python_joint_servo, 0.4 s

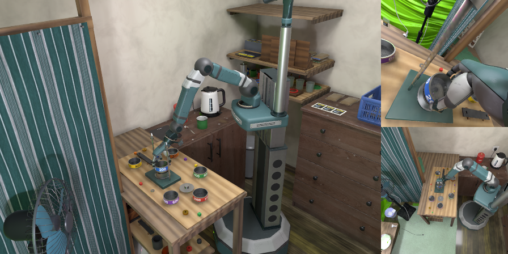R joints -16 52 103 -13 7, 620 180 99, -1 8 -100, 98 18 0, 50, tips 15 2 125, 14 89 126, 6 45 63. Torso joints 792. Base. Camera 659 1692 1116, -13 -88 -46, -98 17 -5
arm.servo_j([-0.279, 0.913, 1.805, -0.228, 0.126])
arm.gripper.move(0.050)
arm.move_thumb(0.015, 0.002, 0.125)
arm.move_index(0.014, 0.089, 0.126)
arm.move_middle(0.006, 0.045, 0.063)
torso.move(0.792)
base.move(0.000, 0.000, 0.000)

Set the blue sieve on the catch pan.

arm.servo_j([-0.275, 0.929, 1.793, -0.230, 0.102])
arm.gripper.move(0.035)
arm.move_thumb(0.016, 0.033, 0.123)
arm.move_index(0.017, 0.061, 0.123)
